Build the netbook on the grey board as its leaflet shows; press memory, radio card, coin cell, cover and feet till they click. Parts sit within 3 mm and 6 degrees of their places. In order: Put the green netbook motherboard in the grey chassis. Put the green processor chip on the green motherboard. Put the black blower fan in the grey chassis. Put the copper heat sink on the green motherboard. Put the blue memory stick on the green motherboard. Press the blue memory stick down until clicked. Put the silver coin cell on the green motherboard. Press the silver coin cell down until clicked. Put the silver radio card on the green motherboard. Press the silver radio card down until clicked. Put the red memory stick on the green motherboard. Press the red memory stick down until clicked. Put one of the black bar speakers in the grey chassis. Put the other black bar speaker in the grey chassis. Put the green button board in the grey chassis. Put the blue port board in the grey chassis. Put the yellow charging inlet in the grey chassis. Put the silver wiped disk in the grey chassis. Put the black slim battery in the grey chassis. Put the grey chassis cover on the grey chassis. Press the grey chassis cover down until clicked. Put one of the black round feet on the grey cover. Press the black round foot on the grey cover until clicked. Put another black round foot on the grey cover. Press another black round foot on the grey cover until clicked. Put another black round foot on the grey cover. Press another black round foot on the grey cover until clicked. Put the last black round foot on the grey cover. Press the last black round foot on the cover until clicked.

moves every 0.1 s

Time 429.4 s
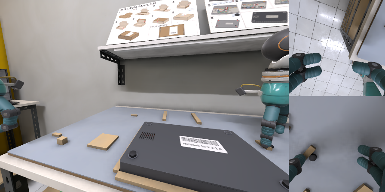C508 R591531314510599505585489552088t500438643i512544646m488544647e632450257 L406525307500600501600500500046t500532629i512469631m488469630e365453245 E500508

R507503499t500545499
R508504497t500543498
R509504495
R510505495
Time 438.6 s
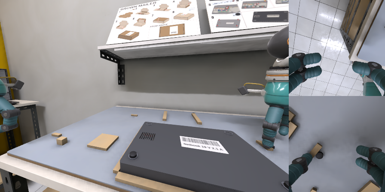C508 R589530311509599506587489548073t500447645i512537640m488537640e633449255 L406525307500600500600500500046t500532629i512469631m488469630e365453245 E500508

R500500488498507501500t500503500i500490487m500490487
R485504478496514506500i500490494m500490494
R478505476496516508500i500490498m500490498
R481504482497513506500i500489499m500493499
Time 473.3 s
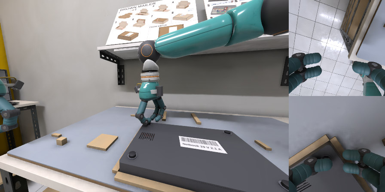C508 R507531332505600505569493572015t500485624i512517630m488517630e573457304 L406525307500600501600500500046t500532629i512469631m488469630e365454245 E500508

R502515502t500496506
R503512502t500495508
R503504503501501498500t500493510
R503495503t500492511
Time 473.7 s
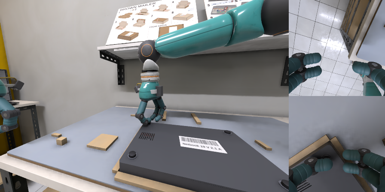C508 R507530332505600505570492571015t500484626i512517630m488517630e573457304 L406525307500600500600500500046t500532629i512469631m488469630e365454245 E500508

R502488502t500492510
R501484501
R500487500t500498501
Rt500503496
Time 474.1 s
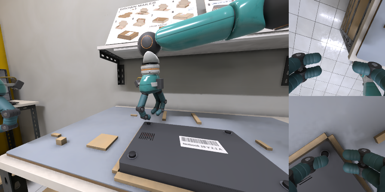C508 R508525332506600506570491571022t500478634i512517630m488517630e574454303 L406525307500600500600500500046t500532629i512469631m488469630e365453245 E500508

hold
hold
R506499498t500497498i500504500m500505500 L507496500t500502502i500497503m500497503
R514497495499500500500t500489499i500513500m500513500 L517491500t500505509i500488514m500488515
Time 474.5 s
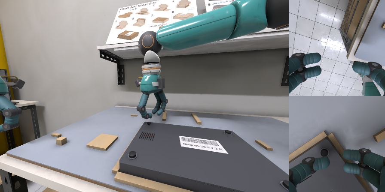C508 R509525331507600506570491571022t500479630i512519630m488519631e575454303 L408524307500600500600500500049t500533630i512467633m488467632e365454245 E500508

R529494491499500501500t500484504i500521508m500521508e529493492 L533482501t500516516i500485514m500484515
R541491488t500482512i500521515m500521515e542489486 L546475502t500523514i500476511m500476511
R551489485499500502500t500476514i500522513m500522513e550489480 L552471502t500528507i500479504m500479504
R555489483498500501500t500474511i500526508m500526508e554490474 L550473501t500526502i500478502m500478502
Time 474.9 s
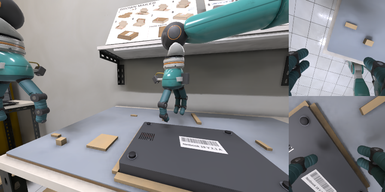C508 R527521326504600504570494571074t500454642i512545645m488546645e591450297 L427513307500600501600500501104t500561647i512440647m488440647e368460257 E500508

R558488482498500501500t500470505i500529503m500529503 L538480501t500519499i500483500m500483500
R558488482498500501500t500477502i500523501m500523501 L524487501
R557488482498500501500t500484500i500514500m500514500 L510494500
R557488482498500501500 L503498500
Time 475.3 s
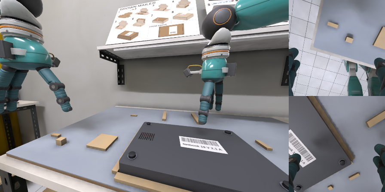C508 R552516318502600502570497571126t500426646i512573647m488573647e613448282 L436508307500600501600500501126t500575645i512426647m488426647e373463267 E500508

R557488482498500501500i500502500
R557489483498500501500
R552489484498500501500
R546490486
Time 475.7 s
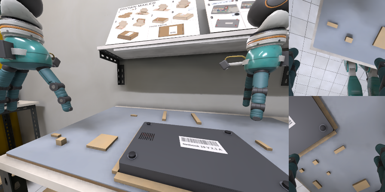C508 R575511311500600500570500571126t500425646i512574647m488574647e628445261 L436508308501600501600499501126t500575645i512426647m488426647e373463267 E500508

R533493490499500500500
R520496494499500500500
R509499497
hold
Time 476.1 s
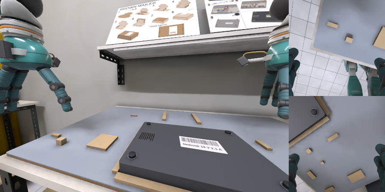C508 R583509309499600499570501571126t500425646i512574647m488574647e632444252 L436508308501600501600499501126t500575645i512426647m488426647e373463267 E500508

R500500500
hold
hold
hold
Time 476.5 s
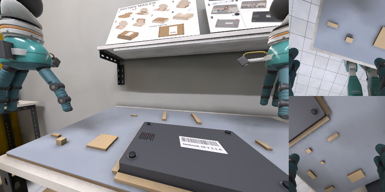C508 R583509309500600499570501571126t500425646i512574647m488574647e632444252 L436508308500600501600500501126t500575645i512426647m488426647e373463267 E500508

hold
hold
hold
hold
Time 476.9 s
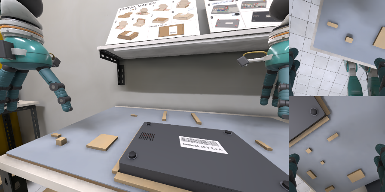C508 R583509309500600499570501571126t500425646i512574647m488574647e632444252 L436508308500600501600500501126t500575645i512426647m488426647e373463267 E500508

done
